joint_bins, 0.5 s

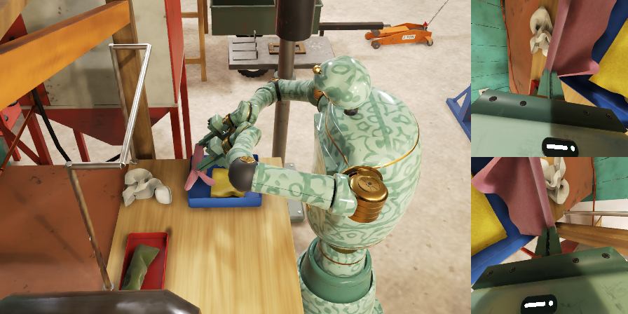R joints 52 51 -53 132 57 -104 6, 512 -221 150, 76 0 -65, 65 0 76, 3. L joints 104 -7 -108 94 78 -101 52, 513 -99 148, 76 0 -65, -65 0 -76, 2. Torso joints 331. Base. Camera 403 1072 1235, 0 -75 -66, -100 1 0

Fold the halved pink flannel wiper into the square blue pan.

121 126 124 121 111 141 123 0 121 127 123 123 119 133 127 0 128 128 128 128
